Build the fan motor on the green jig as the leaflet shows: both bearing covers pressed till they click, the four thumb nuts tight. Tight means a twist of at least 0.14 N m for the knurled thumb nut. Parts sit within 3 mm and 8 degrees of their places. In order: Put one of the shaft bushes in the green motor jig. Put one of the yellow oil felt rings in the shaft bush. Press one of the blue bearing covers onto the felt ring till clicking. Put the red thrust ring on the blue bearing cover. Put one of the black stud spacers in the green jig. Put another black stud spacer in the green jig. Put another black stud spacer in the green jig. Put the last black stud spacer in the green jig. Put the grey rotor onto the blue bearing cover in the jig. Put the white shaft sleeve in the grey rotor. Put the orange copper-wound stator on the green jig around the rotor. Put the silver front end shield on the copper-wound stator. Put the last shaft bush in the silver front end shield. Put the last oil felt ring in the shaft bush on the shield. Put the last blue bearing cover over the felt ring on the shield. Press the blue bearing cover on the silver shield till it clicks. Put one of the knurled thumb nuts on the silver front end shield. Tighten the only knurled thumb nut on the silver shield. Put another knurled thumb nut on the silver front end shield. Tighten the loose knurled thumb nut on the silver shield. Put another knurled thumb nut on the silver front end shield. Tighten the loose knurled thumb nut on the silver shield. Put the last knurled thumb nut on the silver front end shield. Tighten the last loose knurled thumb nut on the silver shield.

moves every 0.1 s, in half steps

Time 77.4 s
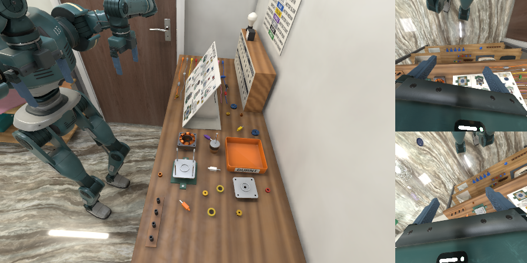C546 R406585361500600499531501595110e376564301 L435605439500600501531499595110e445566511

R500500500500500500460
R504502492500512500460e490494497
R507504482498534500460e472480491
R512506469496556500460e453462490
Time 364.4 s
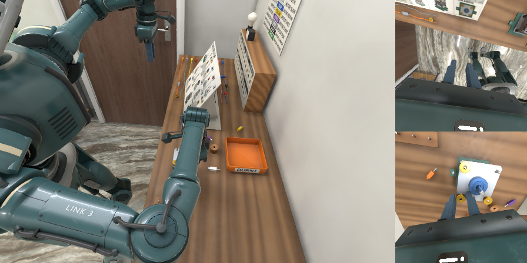C546 R506643346500600500459500591025e491587273 L460593435500600500496500400024e401561475

R500500500500390500500
R500500500498388500500
R500500500498396498500
R500500500500434498500
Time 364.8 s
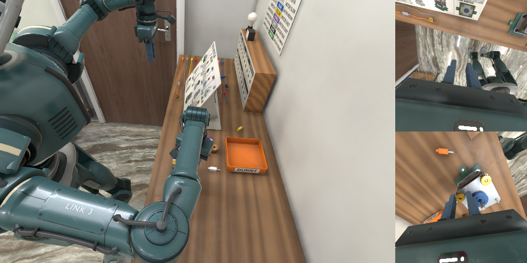C546 R506643346500600500408500538025e491586273 L460593435500600500496500400024e401561475

hold
R502500500500496500500
hold
R500500500
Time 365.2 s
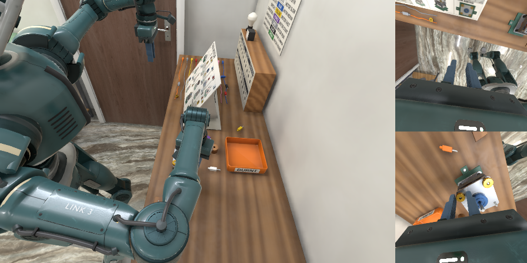C546 R506643346500600500406500534025e491586273 L460593435500600500496500400024e401561475

R500500500500502500483
R500500500500512500500
R500500500500528500500
R496500500500562502500e500496498
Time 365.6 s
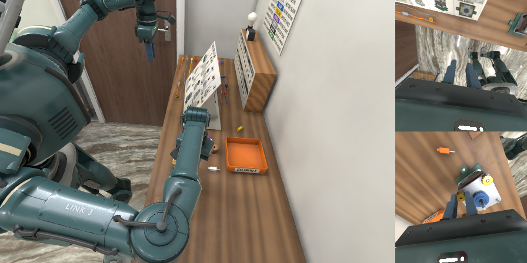C546 R506643346501600500412501548019e491586273 L460593435500600500496500400024e401561475

R496500500500594502500
R496500500500608502500
R496500500502612502500
R496500502502612502500
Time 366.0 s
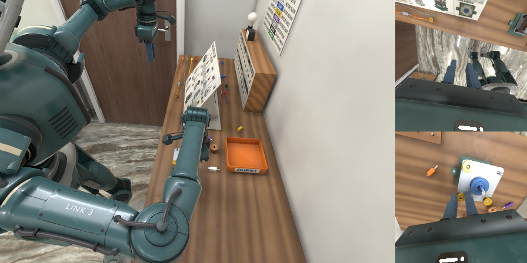C546 R506643346501600500472500596018e491586273 L460593435500600500496500400024e401561475

R496500502502612502500
R496500502502612502500
R496500502502612502500
R496500502502612502500
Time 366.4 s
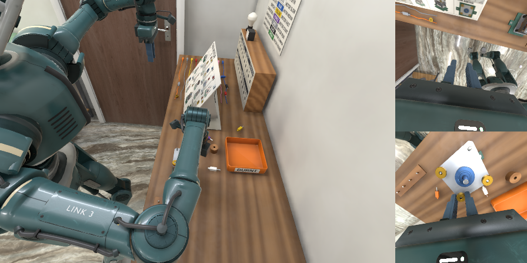C546 R506643346500600499542500591018e491588273 L460593435500600500496500400024e401561475

R496500502502612502500
R496500502502612500500
R496500504502612500500
R496500504502612502500
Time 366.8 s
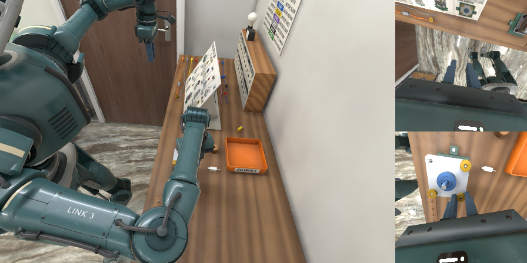C546 R506643346500600499598500521018e491589273 L460593435500600500496500400024e401561475

R496500504502612502500
R498500504502612500500e500502500
R498500504502612500500
R498500504502612502500
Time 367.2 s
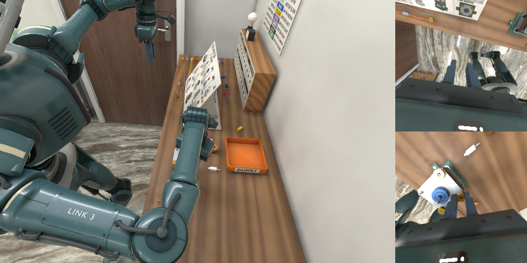C546 R506643346500600499582499443018e491590273 L460593435500600500496500400024e401561475

R498500504502612502500
R498500504502612500500
R498500504502612500500
R498500502502612500500
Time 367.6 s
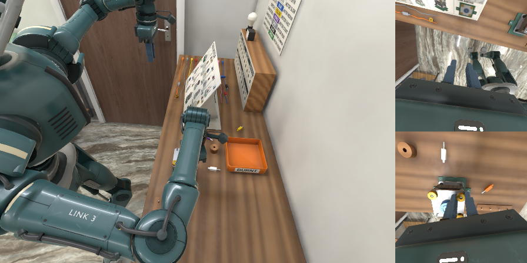C546 R506643346500600499514499401018e490593273 L460593435500600500496500400024e401561475

R498500502502612500500
R498500502502612500500
R498500502502612502500
R498500502502612502500
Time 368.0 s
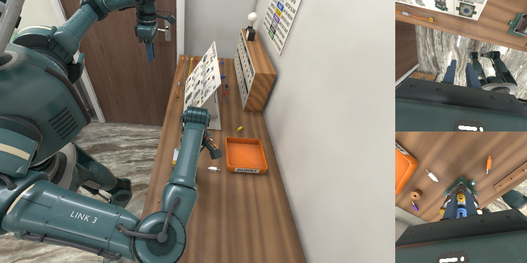C546 R506643346500600499437500422018e490595274 L460593435500600500496500400024e401561475

R498500502502612500500
R498500502502612500500
R498500502502604500500
R498500502502566500500
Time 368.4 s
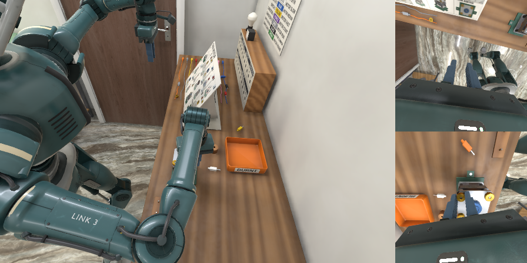C546 R506643346500600500402500481018e489598274 L460593435500600500496500400024e401561475

R498500502500526500500
hold
hold
R498500500500488500514
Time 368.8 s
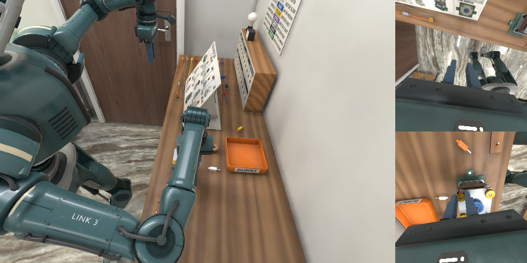C546 R506643346500600500400500492018e489599274 L460593435500600500496500400024e401561475

R498500500500470500506
R498500500500436500500
R500500500500408500500
R500500500500394500500
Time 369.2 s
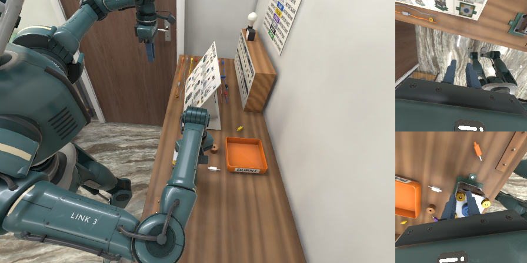C546 R506643346500600500418500443024e489597274 L460593435500600500496500400024e401561475

R500500500500390500500
R500500500500388500500
R502500500500388500500
R502500500500390498500
